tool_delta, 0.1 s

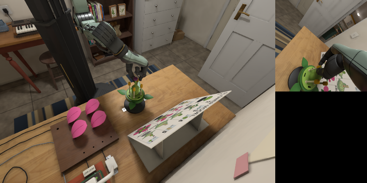R 18 457 453, 8 97 -23, 95 -1 30, 2, tips 20 41 148, 22 70 150, 8 54 76, -13 52 67. Base. Camera 1470, 3 78 63, 100 -4 0

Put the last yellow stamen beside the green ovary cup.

R500500500500500500502t500498500i499502500m500500500r500500500 B500500500
